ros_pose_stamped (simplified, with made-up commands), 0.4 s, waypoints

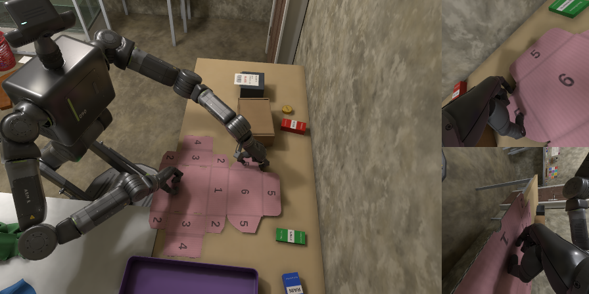R 434 -43 3, 63 21 -75, -31 95 1, 9, tips 16 29 106, 18 64 107, 6 43 75, -10 40 66, -21 39 60. L 658 150 14, -18 -5 -98, -95 -24 19, 36, tips 16 -14 109, 14 -85 112, 6 -44 74, -10 -40 66, -22 -39 59. Base. Camera 790 -513 1053, -22 54 -81, 92 39 1
right_pose: {position: {x: 0.4340, y: -0.0430, z: 0.0032}, orientation: {x: -0.146, y: 0.924, z: 0.058, w: 0.350}}
right_gripper: {position: 0.0094}
right_thumb: {thumb_x: 0.0162, thumb_y: 0.0292, thumb_z: 0.1060}
right_index: {index_x: 0.0178, index_y: 0.0637, index_z: 0.1067}
right_middle: {middle_x: 0.0063, middle_y: 0.0434, middle_z: 0.0746}
right_ring: {ring_x: -0.0099, ring_y: 0.0400, ring_z: 0.0664}
right_little: {little_x: -0.0214, little_y: 0.0394, little_z: 0.0597}
left_pose: {position: {x: 0.6582, y: 0.1495, z: 0.0141}, orientation: {x: 0.786, y: -0.611, z: -0.058, w: 0.074}}
left_gripper: {position: 0.0357}
left_thumb: {thumb_x: 0.0156, thumb_y: -0.0136, thumb_z: 0.1095}
left_index: {index_x: 0.0145, index_y: -0.0848, index_z: 0.1116}
left_middle: {middle_x: 0.0063, middle_y: -0.0437, middle_z: 0.0741}
left_ring: {ring_x: -0.0098, ring_y: -0.0400, ring_z: 0.0660}
left_little: {little_x: -0.0216, little_y: -0.0391, little_z: 0.0593}
base: {forward: 0.0000, left: 0.0000, turn_left: 0.000}

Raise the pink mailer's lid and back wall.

right_pose: {position: {x: 0.4330, y: -0.0449, z: -0.0093}, orientation: {x: -0.147, y: 0.926, z: 0.053, w: 0.345}}
right_gripper: {position: 0.0124}
right_thumb: {thumb_x: 0.0212, thumb_y: 0.0272, thumb_z: 0.1080}
right_index: {index_x: 0.0167, index_y: 0.0673, index_z: 0.1107}
right_middle: {middle_x: 0.0063, middle_y: 0.0435, middle_z: 0.0748}
right_ring: {ring_x: -0.0097, ring_y: 0.0405, ring_z: 0.0656}
right_little: {little_x: -0.0212, little_y: 0.0395, little_z: 0.0597}
left_pose: {position: {x: 0.6654, y: 0.1546, z: 0.0080}, orientation: {x: 0.785, y: -0.612, z: -0.059, w: 0.076}}
left_gripper: {position: 0.0335}
left_thumb: {thumb_x: 0.0155, thumb_y: -0.0134, thumb_z: 0.1095}
left_index: {index_x: 0.0155, index_y: -0.0786, index_z: 0.1106}
left_middle: {middle_x: 0.0063, middle_y: -0.0437, middle_z: 0.0747}
left_ring: {ring_x: -0.0098, ring_y: -0.0400, ring_z: 0.0662}
left_little: {little_x: -0.0213, little_y: -0.0392, little_z: 0.0591}
base: {forward: 0.0000, left: -0.0003, turn_left: 0.000}
